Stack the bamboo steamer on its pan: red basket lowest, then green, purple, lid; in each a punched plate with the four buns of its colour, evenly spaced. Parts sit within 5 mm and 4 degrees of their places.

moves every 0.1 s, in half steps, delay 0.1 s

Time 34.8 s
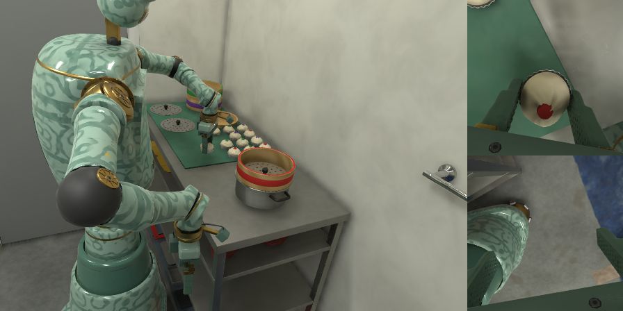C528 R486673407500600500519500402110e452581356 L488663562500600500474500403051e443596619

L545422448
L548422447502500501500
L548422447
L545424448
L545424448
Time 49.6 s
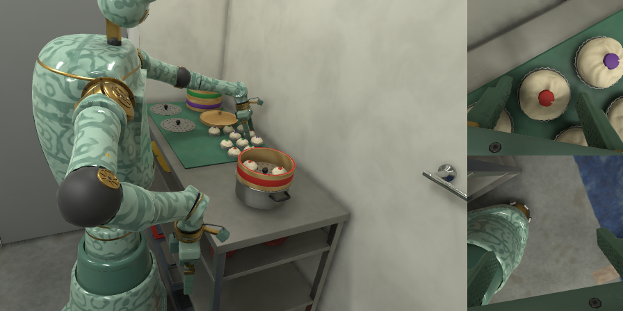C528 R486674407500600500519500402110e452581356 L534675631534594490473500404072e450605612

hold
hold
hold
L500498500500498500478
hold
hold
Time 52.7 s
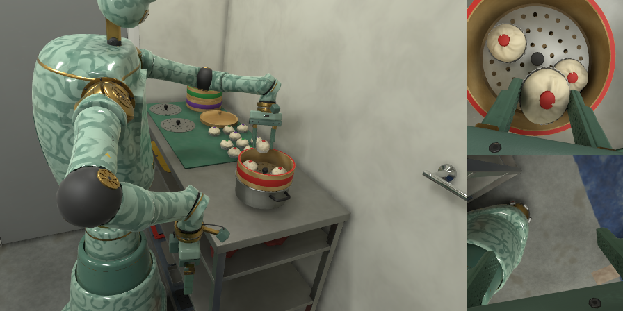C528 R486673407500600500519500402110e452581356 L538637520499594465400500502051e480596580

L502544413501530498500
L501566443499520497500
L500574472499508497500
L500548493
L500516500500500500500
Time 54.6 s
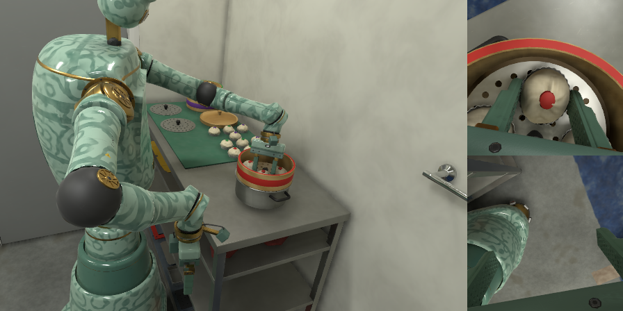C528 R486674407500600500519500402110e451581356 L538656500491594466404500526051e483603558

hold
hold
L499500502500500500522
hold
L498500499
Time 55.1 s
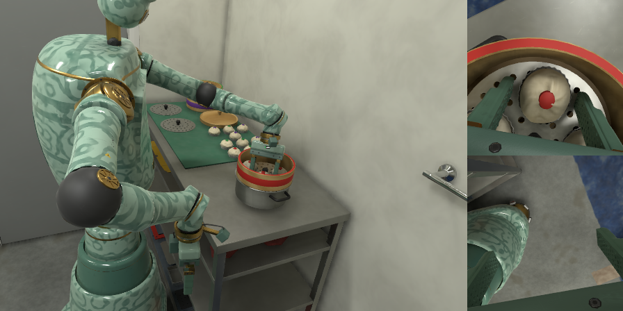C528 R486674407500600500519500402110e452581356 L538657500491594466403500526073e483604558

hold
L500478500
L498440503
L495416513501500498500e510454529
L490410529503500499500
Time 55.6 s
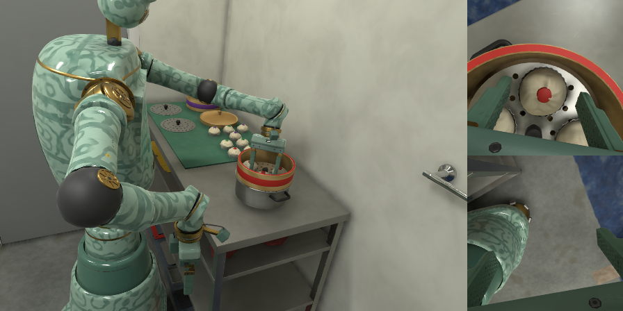C528 R486674407500600500519500402110e452581356 L538648500491594466403500526073e484601560

L484426551507500500500
L478456577510500499500
L474484596511500497500
L474502603513500498500
L472514602513502498500
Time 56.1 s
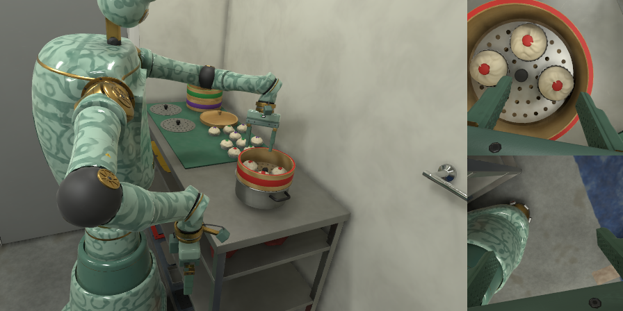C528 R486674407500600500519500402110e452581356 L533635519494596474403501525073e482592577

L472520599513502498500
L472524602513500498500
L472528602513500498500
L473530600513500498500
L474530599513500498500
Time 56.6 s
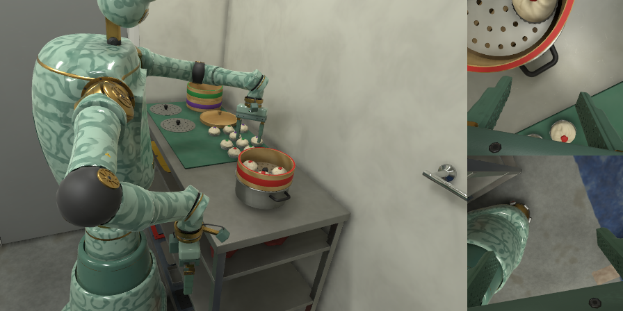C528 R486673407500600500519500402110e452581356 L525641547497599485403501526073e471594596

L475530597513500498500
L475530597514500496500
L474540591513500498500
L476554584511500497500
L485566565508500498500
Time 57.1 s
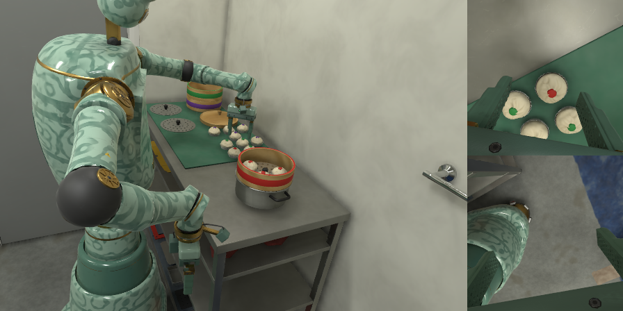C528 R486673407500600500519500402110e452581356 L518651573499600496403500526073e457597610

L490574541505500499500
L495560520
L499528506
hold
hold
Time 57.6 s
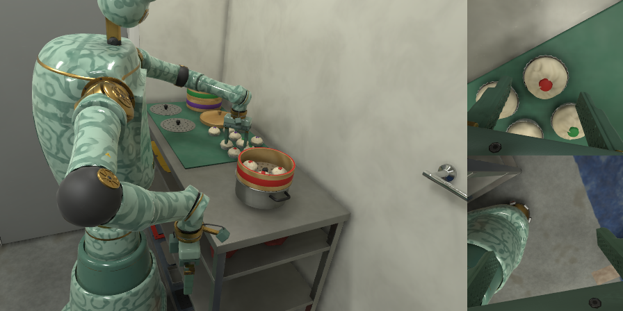C528 R486673407500600500519500402110e452581356 L516665581500600500403500526073e451603612

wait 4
L499498497
hold
hold
hold
L500528500
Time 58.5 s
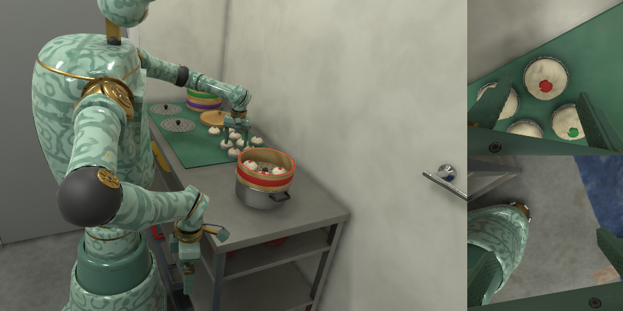C528 R486673407500600500519500402110e452581356 L516665581500600500403500526073e451603612

L499554502
L497558501
L499546502501500498500
L499526502
hold
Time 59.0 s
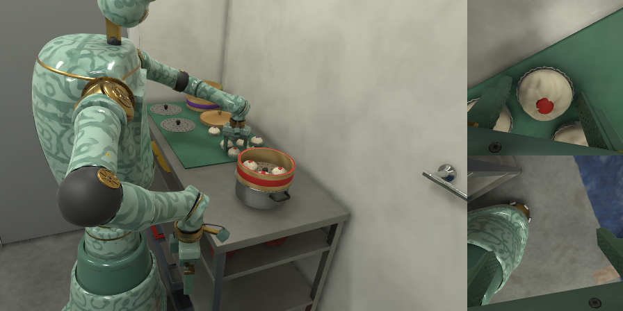C528 R486673407500600500519500402110e452581356 L516677581500600500403500526073e451609609

hold
hold
L500498500500500500477
hold
hold
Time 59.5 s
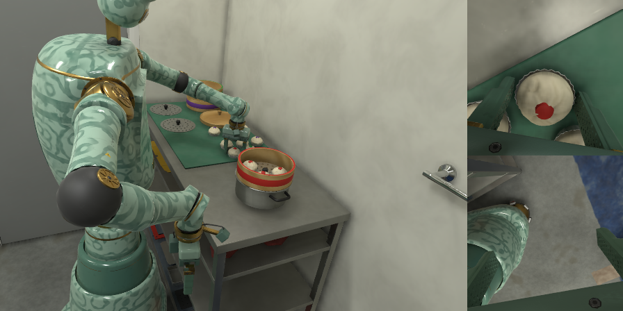C528 R486673407500600500519500402110e452581356 L516677581500600500403500526059e450609609

hold
L499480497
L501442494
L507418483
L515412467
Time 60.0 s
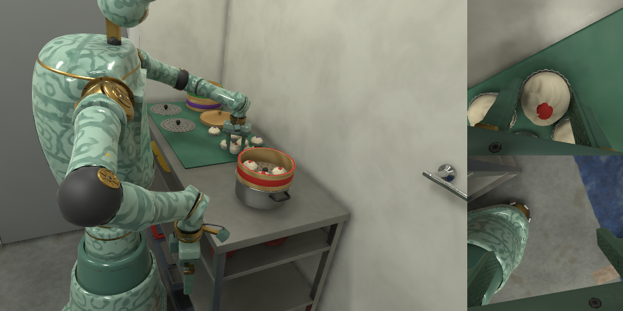C528 R486673407500600500519500402110e452581356 L516669580501600500403501526051e451607610

L523414453
L528418445
L530422441
L532426438
L532426438
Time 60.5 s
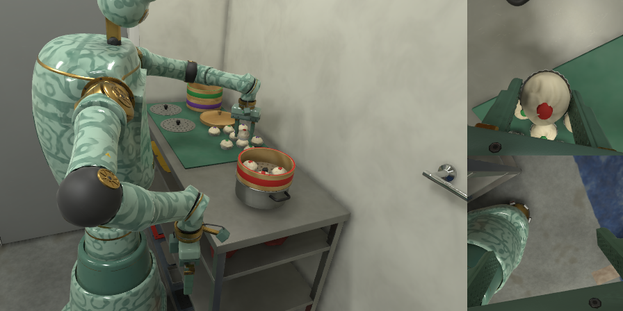C528 R486673407500600500519500402110e452581356 L524647566501600500403501526051e462597606

L532426438
L532428438
L534430434
L536438431500500500500
L539446426
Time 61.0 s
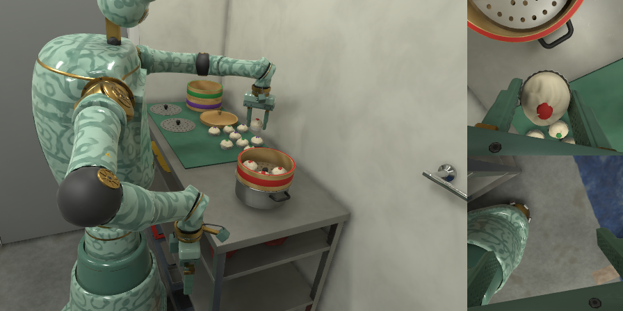C528 R486673407500600500519500402110e452581356 L534627548500600500404500526051e476584593

L541466422
L541496419
L534534434
L522572459
L512594479
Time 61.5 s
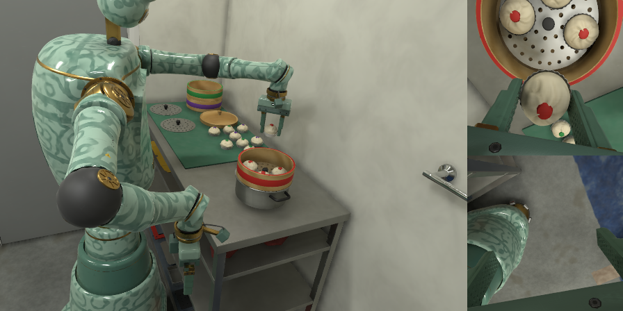C528 R486674407500600500519500402110e452581356 L544627528500600500403500526051e486579571

L506600494
L503598499
L500594500
L499568502
L499532502
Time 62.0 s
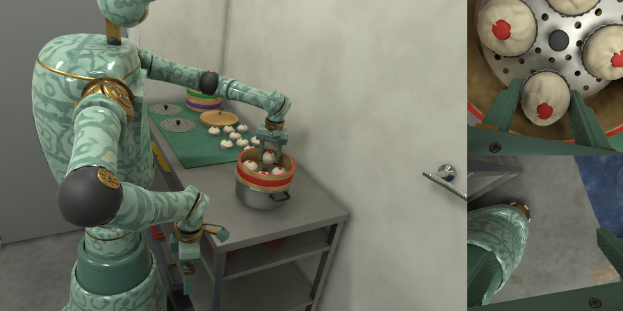C528 R486674407500600500519500402110e452581356 L545653526499600500403499526051e485594565

hold
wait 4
L499500502
hold
hold
hold
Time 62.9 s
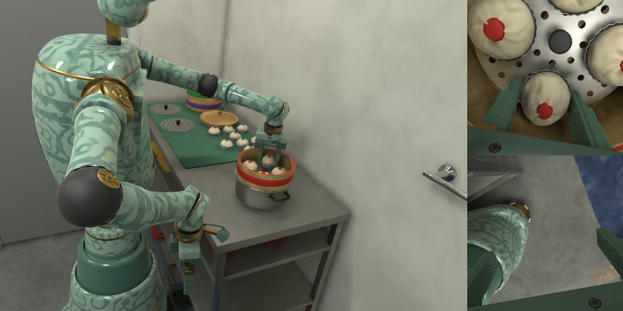C528 R486674407500600500519500402110e452581356 L546655527500600500403500526051e484597565

L497508501
L496516500
L496512500
hold
hold
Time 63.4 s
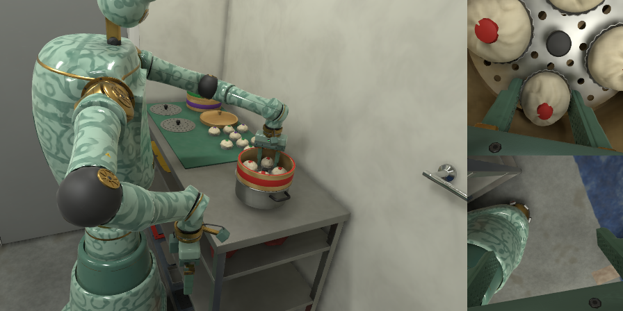C528 R486673407500600500519500402110e452581356 L545657527500600500403500526051e484598565

L500500500500500500521
hold
hold
hold
L499492502
L497456501
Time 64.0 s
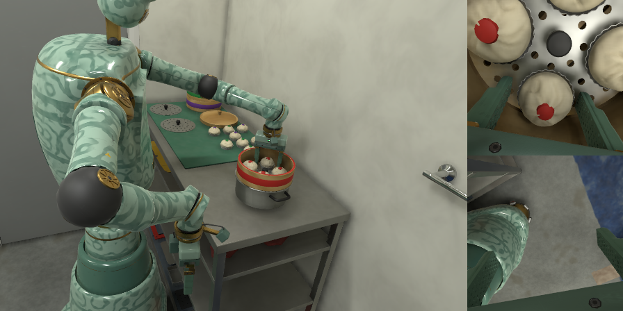C528 R486674407500600500519500402110e452581356 L545657527500600500403500526072e484598565

L497418501
L498398503
L494392510501498503500
L485398529501492503500
L475414550500484500500
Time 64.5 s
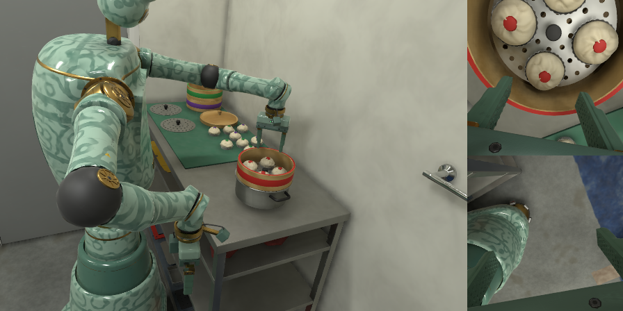C528 R486674407500600500519500402110e452581356 L545636528500600500403500526072e485587569

L462446575500478500500
L456480595499474502500
L454500601499470502500
L452510602499470502500
L450514601500470504500
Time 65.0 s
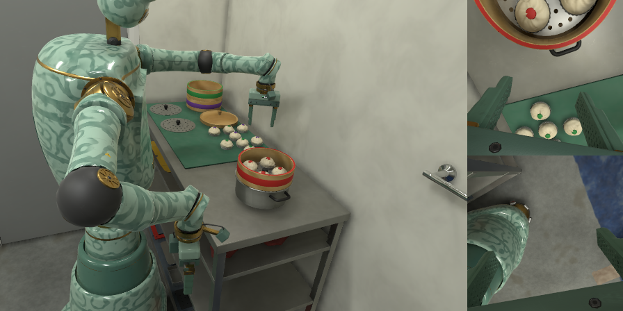C528 R486674407500600500519500402110e452581356 L535624548501600500400501505072e477580591

L452514602501470503500
L452514602499470502500
L452514602499470502500
L453514603499470502500
L453514600499472502500
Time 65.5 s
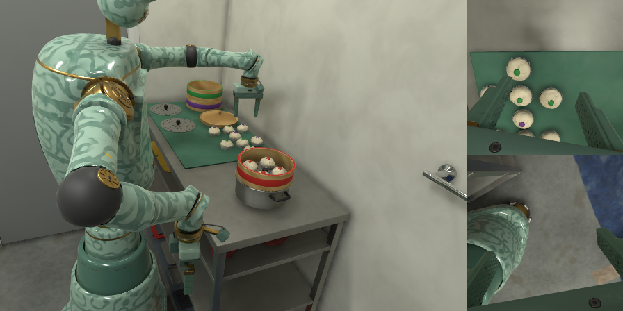C528 R486673407500600500519500402110e452581356 L521628576501600500403501476072e459581612

L453512600502472501500
L455512599502470501500
L454514601500470500500
L453514600500472500500
L454514598499472502500
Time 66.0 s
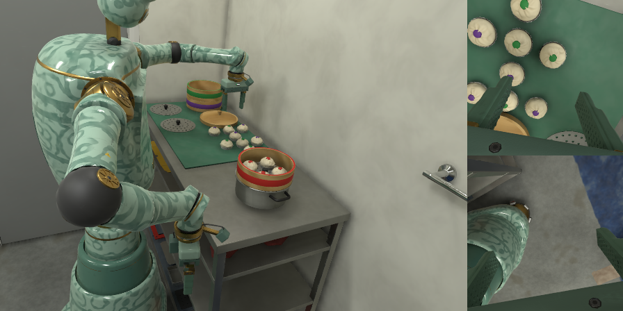C528 R486674407500600500519500402110e452581356 L508632604501600500414501450072e439582623

L455512599500470500500
L454512601502470501500
L453514600500472500500
L454514598500472500500
L455512599502470501500
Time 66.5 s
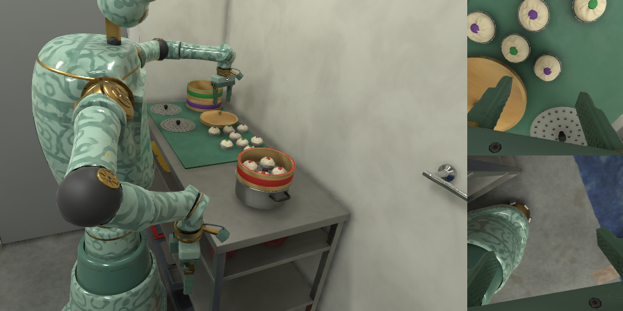C528 R486673407500600500519500402110e452581356 L495636631500600500431500428072e423581628

L455512599502472501500
L455514599501472498500
L454514598501472498500
L454512598500472500500
L457512596502472501500
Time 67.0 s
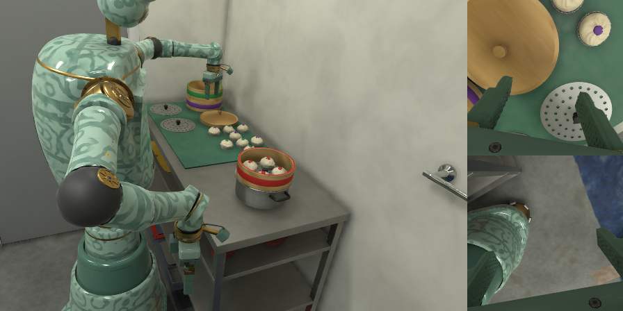C528 R486673407500600500519500402110e452581356 L482640659500600500453500412072e416581629

L463512583502476501500
L479506548502486501500
hold
hold
L501500498501500498500
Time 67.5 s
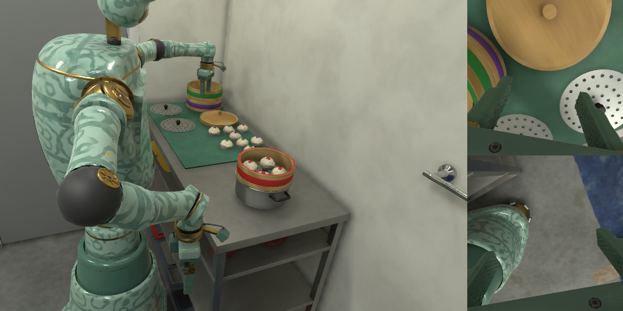C528 R486673407500600500519500402110e452581356 L473642676500600499469499405072e420582628

L500500500
hold
hold
hold
hold
L503498499
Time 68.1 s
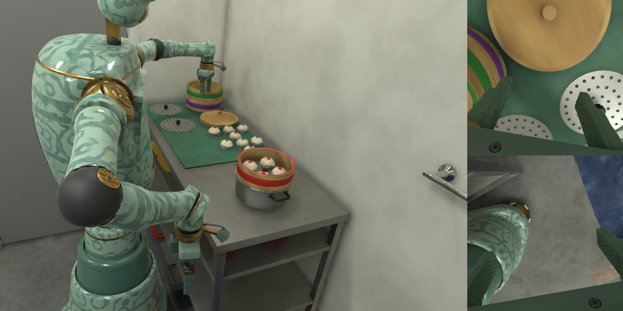C528 R486673407500600500519500402110e452581356 L474642676500600500469500405072e419582628

hold
hold
hold
B499502500
B497510500
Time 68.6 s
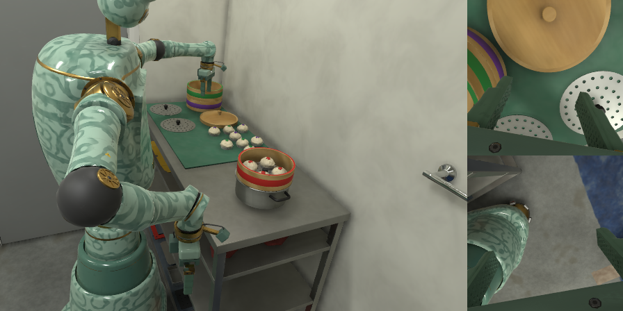C528 R486674407500600500519500402110e452581356 L474642676500600500469500405072e420582628

B495520500
B493528500
B491533501
B491534501
B491531500
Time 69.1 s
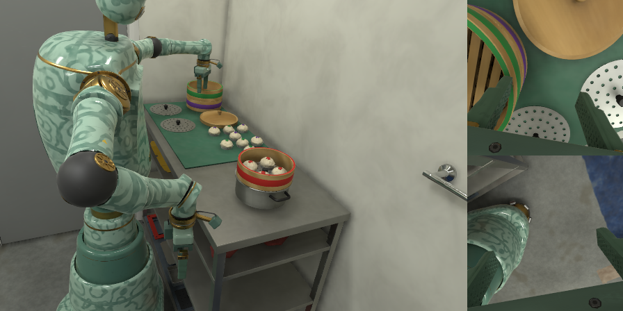C528 R480673420500600500519500402110e446581367 L467642689500600500469500405072e414582639

B493526500
L499498497 B496518500
hold
hold
hold
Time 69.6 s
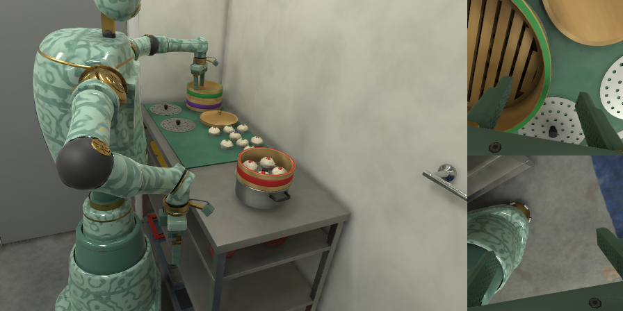C528 R475673429500600500519500402110e441581378 L463642698500600500469500405072e409582650

hold
hold
hold
hold
hold
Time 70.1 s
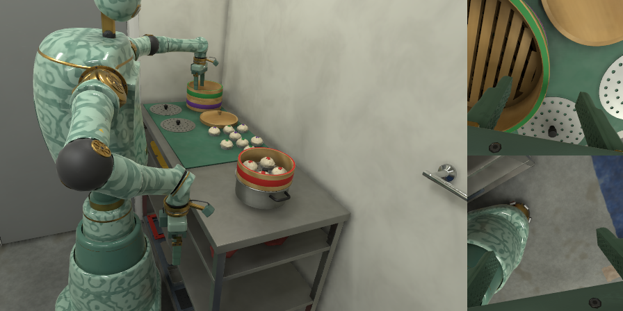C528 R475673429500600500519500402110e441581378 L463642698500600500469500405072e409582650

hold
hold
L498528503500500500462
L497556505
L498562503
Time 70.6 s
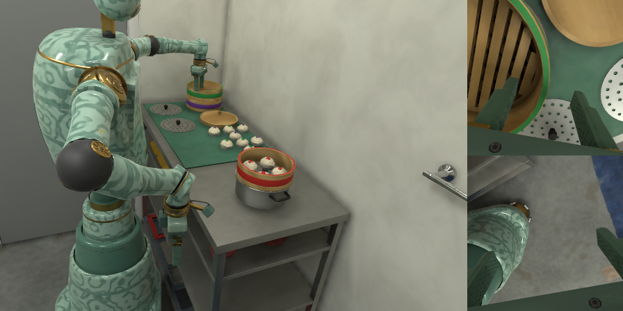C528 R475673429500600500519500402110e441581378 L463646698500600500469500405045e409583650

L499550502
L498528499
hold
hold
hold
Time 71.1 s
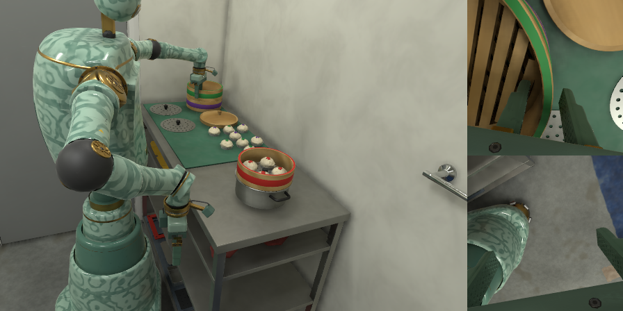C528 R475673429500600500519500402110e441581378 L463655698500600500469500405034e411587649

L500498500500500500466
hold
hold
L500500500
L500494500
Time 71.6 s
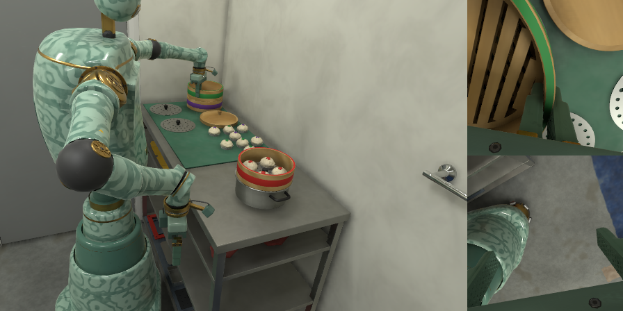C528 R475673429500600500519500402110e441581378 L463655698500600500469500405007e411587649

L500470500
L502444492503502499500
L511442458503508499500
L521456422500516500500
L525472403498520499500
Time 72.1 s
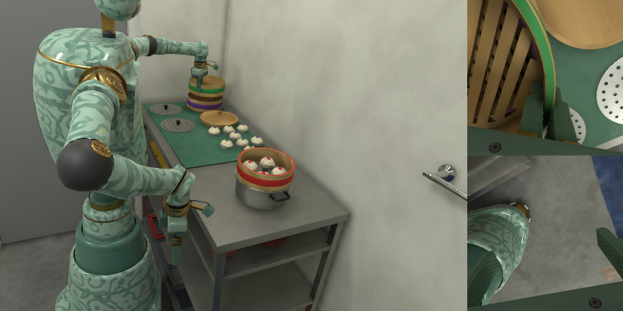C528 R475673429500600500519500402110e441581378 L465645692500600501465501406007e407583650

L528482398498520499500
L529488396500520500500
L529488396500520500500
L527488395498520499500
L527488395498520499500
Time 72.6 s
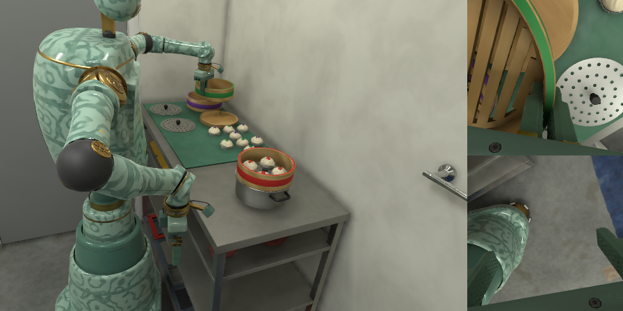C528 R475673429500600500519500402110e441581378 L473641664500600501448501414007e402581651

L529488396498520499500
L529488396498522499500
L529488396500522500500e540502496
L529488396500520500500
L529486396500520500500
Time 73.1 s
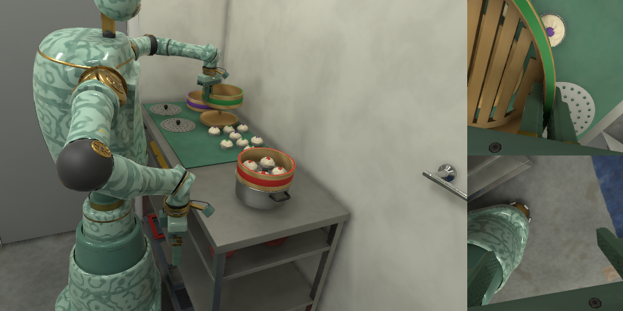C528 R475673429500600500519500402110e441581378 L481638636500600500432500426007e409582650

L526488397500520500500
L528488398498520499500
L528488398498522499500
L528488398501520498500
L527488400501520498500
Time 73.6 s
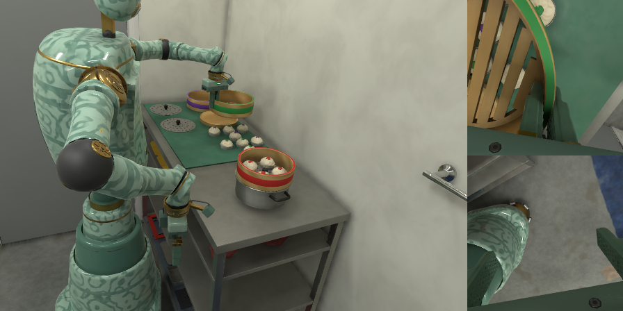C528 R475673429500600500519500402110e441581378 L489635608499600500419499441007e426584646

L525486399499520497500
L527488400499520497500
L527488400500520500500
L528488398500520500500
L528486401499520497500
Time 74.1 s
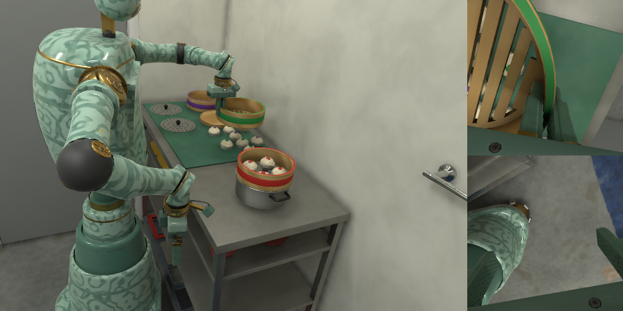C528 R475673429500600500519500402110e441581378 L497633580499600500409499458007e447584634

L527486400499520497500
L527488400499520497500
L528488398499520497500
L528488398499520497500
L527488400499520497500e545500413
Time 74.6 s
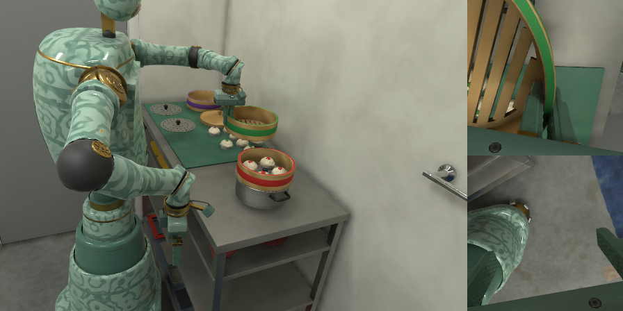C528 R475674429500600500519500402110e441581378 L506630551499600500403499476007e466582614

L528486401499518497500e539504407
L528488401499518497500e533498405
L529494399499520497500e524502400
L528502405500520496500e516508402
L520520426498514496500
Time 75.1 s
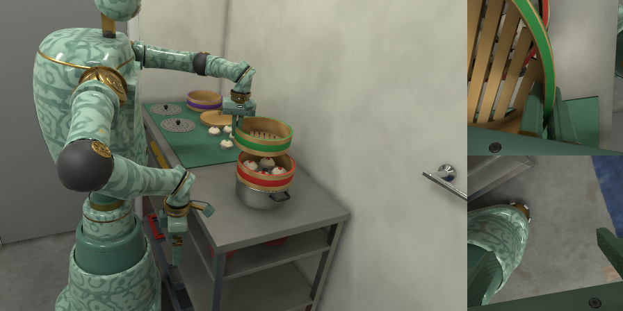C528 R475673429500600500519500402110e441581378 L514628523498600501400498495007e476582586

L513534454498508496500
L507526481
hold
hold
L501498503
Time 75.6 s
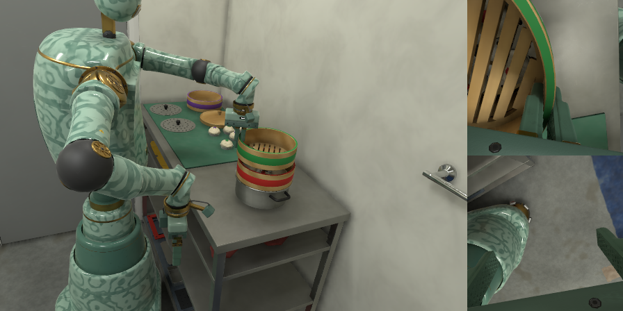C528 R475673429500600500519500402110e441581378 L516633514499600500400499501007e477586574

hold
hold
L499498502
L498498503
hold
hold
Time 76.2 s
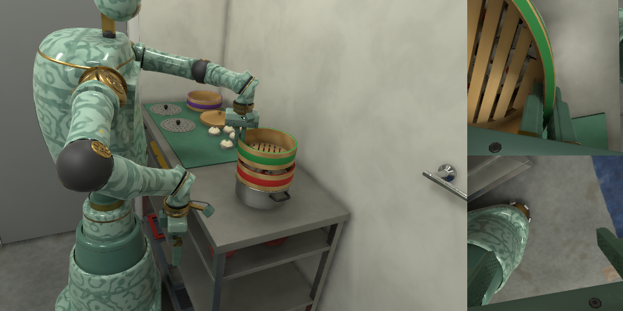C528 R475674429500600500519500402110e441581378 L516634515499600500400499501007e477586575

L500498500
hold
L503502499
L508510498499500497500
L508518498
L505520499
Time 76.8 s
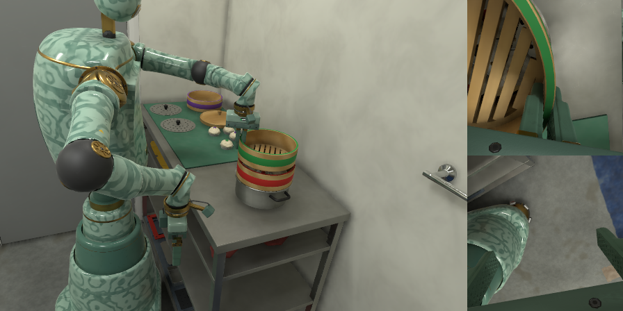C528 R475674429500600500519500402110e441581378 L517636515500600500400500501007e477587574

L500514500
hold
hold
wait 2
L500498500501500498524
hold
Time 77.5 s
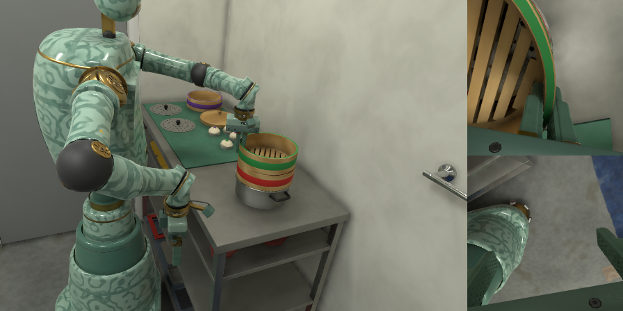C528 R475674429500600500519500402110e441581378 L518638515500600500400500501007e477589574

L500498500
hold
L500494500
L499460502
L497422501
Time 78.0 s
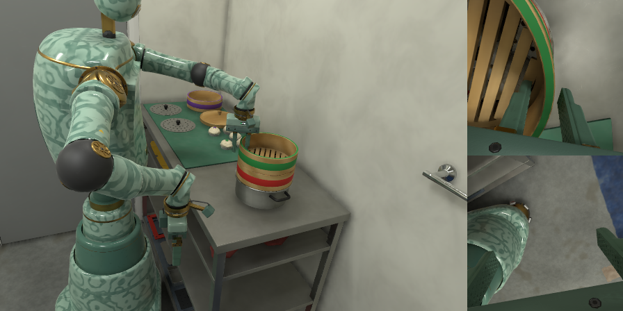C528 R475674429500600500519500402110e441581378 L518638514501600500400501501031e477589573

L494404506
L490400513501496503500
L482408531501490503500
L471422553500484500500
L461448574500476500500
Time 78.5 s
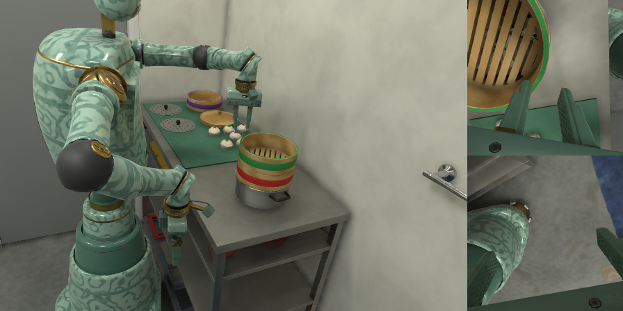C528 R475674429500600500519500402110e441581378 L516613518500600500400500497031e478572577

L451474587499472502500
L448492592501470503500
L449498595501470503500e464488597
L449500595501470503500e456498597
L450502593501470503500
